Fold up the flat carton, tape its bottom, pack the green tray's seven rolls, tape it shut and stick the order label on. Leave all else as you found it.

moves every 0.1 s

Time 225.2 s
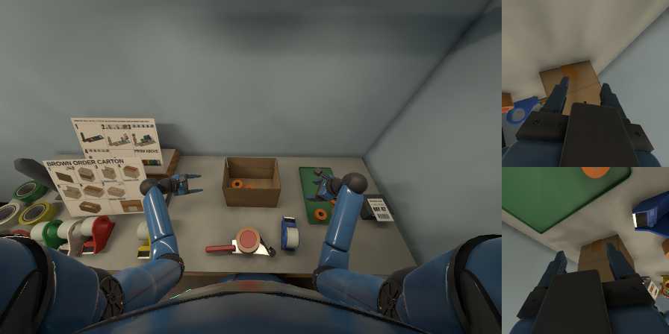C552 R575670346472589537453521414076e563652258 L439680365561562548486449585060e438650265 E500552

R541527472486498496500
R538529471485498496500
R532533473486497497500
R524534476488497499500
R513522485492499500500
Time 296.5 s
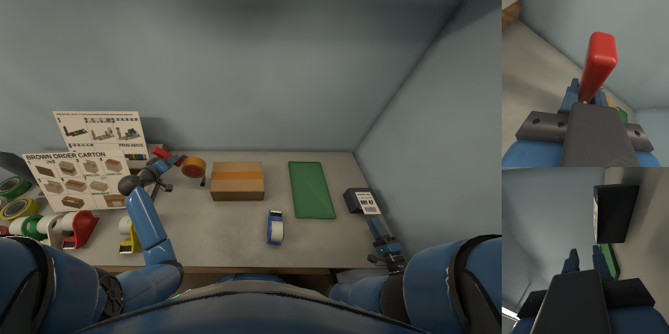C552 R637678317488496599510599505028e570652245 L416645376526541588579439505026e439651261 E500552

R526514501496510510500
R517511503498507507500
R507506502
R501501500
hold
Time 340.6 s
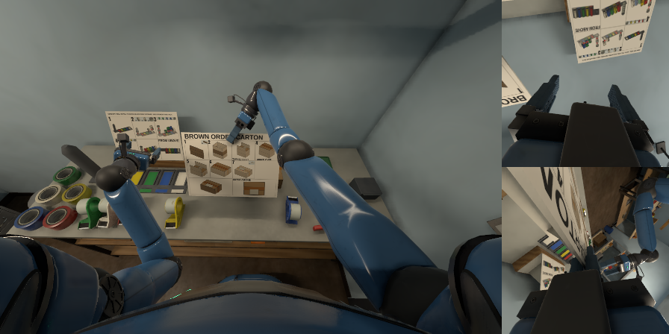C552 R480621380442569457498446416007e533587328 L397618368483540590407464498094e435650265 E500552

B494476501
B496481500
B497486500
B498491500
hold
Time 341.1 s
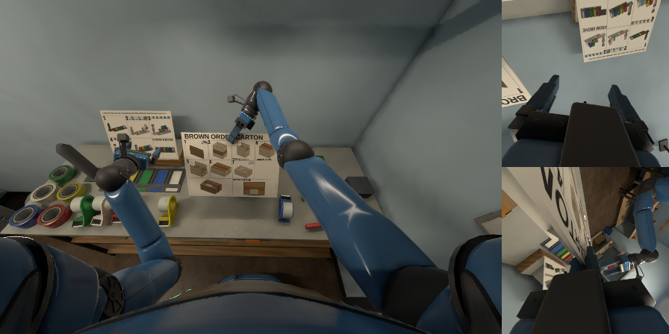C552 R480621380442569457498446416007e533587328 L397618368483540590407464498094e436650265 E500552

hold
hold
hold
hold
hold
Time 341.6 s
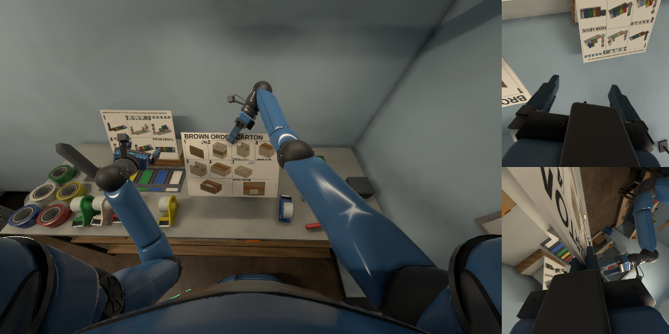C552 R480621380442569457498446416007e535587328 L397619368483540590406465498094e437649264 E500552

R495505491499504500500
R487512483499508500500
R483516477499510501500
R481515475499511501500
R482518475499510500500
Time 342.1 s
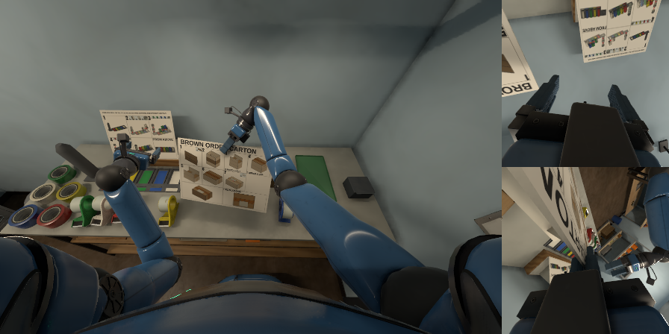C552 R472629370435569468484446417007e534609317 L397618368483540590407465498094e437649264 E500552

R487520478499507500500
R493525482
R499530486499498500500
R502532489499495500500
R504533491499493500500
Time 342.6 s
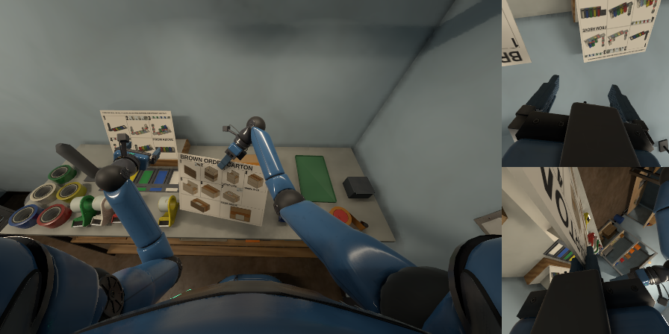C552 R470644362435569467484446418007e534622308 L397618368483540590407465498094e436649265 E500552

R506533492499492500500
R507531493500492500500
R507527494500492500500
R506523495499493500500
R504519498499495500500
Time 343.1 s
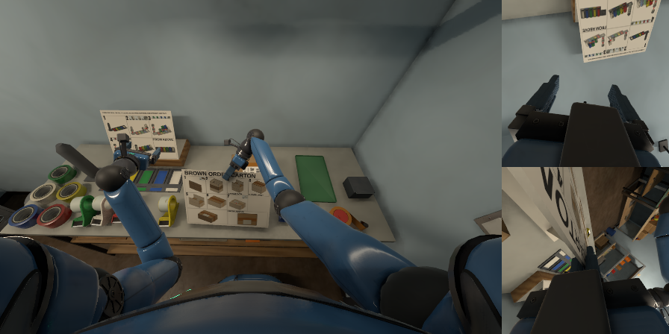C552 R473660359441568458497445416007e534622308 L397618368483540590407465498094e437649265 E500552

R502516499
R501512499501499500533
hold
hold
hold
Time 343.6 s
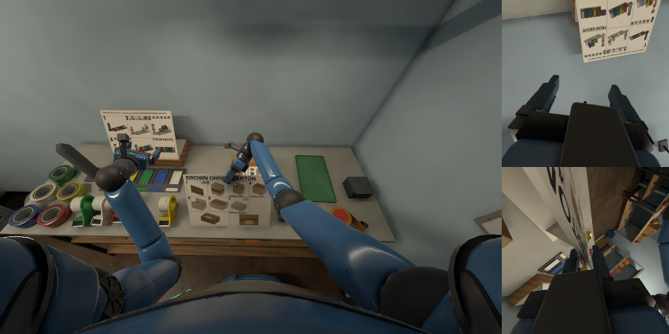C552 R473665359441569457498446416034e534622308 L397618368483540590407465498094e437650265 E500552

hold
hold
R505495504
R513485509
R518478513
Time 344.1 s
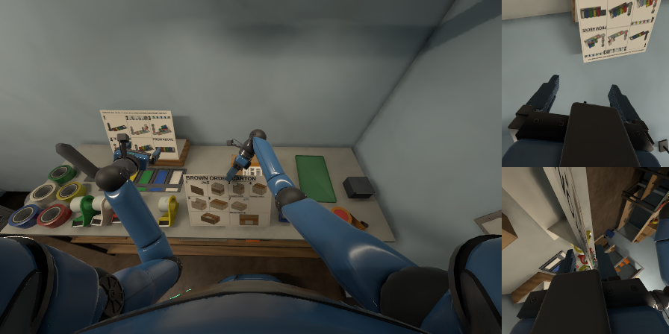C552 R477660361441569457498446416040e535621309 L397618368483540590407465498094e437650265 E500552

R520476515
R516481511
R508491505
hold
R499500499
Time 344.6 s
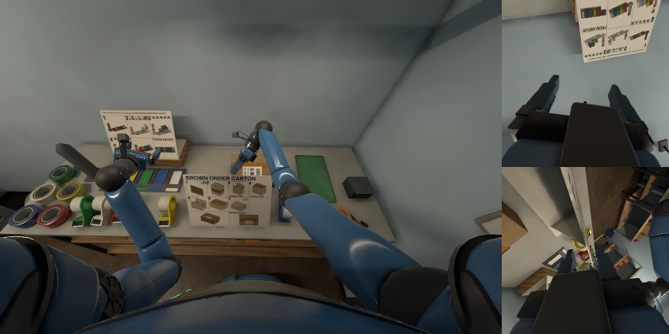C552 R482654365441569457498446416040e538617313 L397618368483540590407465498094e436650265 E500552

hold
hold
hold
R500500500
hold
hold
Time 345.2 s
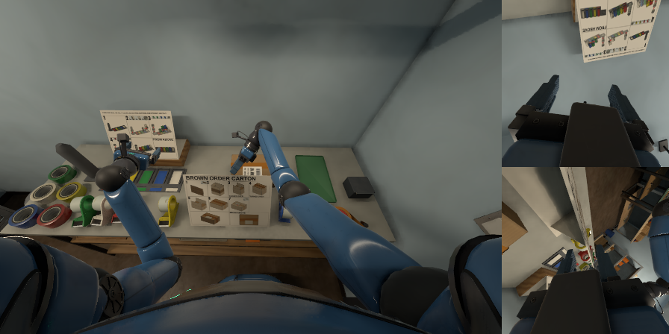C552 R482654365441569457498446416040e538617313 L397618368483540590407464498094e436649265 E500552

R511492513503504501500
R522485525507508502500
R527484529509510503500
R526488528510511503540
R525489527511511503540
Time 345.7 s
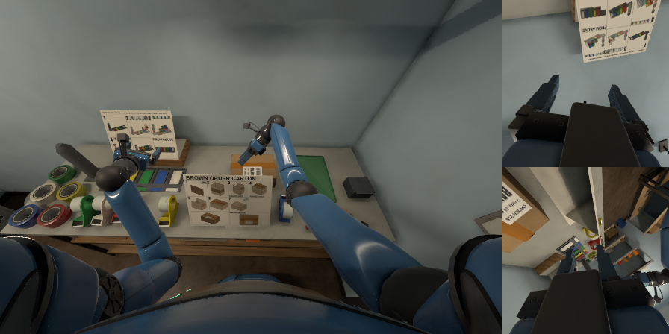C552 R492648377434571475488457411040e545618313 L397618368483540590407465498094e437649265 E500552

R525489525512511503540
R525489523511511503540
R526489522511511503539
R529488521511512503500
R531487520511512502500
